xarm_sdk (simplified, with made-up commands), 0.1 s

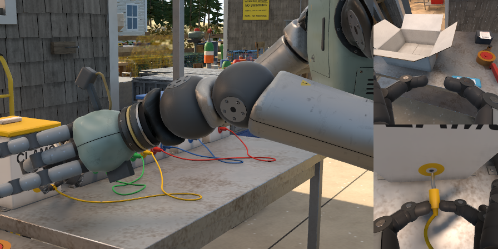R 779 -346 850, 50 -44 -75, -52 -84 15, 9, tips 0 -15 129, 23 89 140, 0 12 131, -23 78 145. L 576 387 1100, 90 -20 -39, -27 -95 -14, 22, tips 0 21 129, 23 -99 132, 0 -19 131, -23 -100 131. Base. Camera 339 1092 1286, 5 -98 -17, -100 -5 0
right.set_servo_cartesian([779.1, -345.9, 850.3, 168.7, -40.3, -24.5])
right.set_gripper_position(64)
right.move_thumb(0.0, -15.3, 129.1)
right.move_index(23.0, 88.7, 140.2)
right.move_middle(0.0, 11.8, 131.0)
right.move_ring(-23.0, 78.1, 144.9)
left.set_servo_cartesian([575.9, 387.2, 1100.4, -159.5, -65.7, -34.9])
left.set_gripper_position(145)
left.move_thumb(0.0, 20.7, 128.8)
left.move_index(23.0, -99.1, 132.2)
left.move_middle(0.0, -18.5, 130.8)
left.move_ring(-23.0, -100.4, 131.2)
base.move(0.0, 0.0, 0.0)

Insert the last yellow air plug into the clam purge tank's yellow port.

right.set_servo_cartesian([789.7, -352.7, 850.4, 168.6, -40.4, -24.6])
right.set_gripper_position(0)
right.move_thumb(0.0, -4.4, 123.1)
right.move_index(23.0, 89.0, 140.4)
right.move_middle(0.0, -6.2, 119.0)
right.move_ring(-23.0, 78.2, 144.8)
left.set_servo_cartesian([576.1, 387.4, 1100.1, -159.5, -65.7, -34.9])
left.move_thumb(0.0, 20.8, 129.1)
left.move_index(23.0, -103.2, 128.2)
left.move_middle(0.0, -19.1, 130.8)
left.move_ring(-23.0, -103.1, 128.6)
base.move(0.0, 0.1, 0.0)
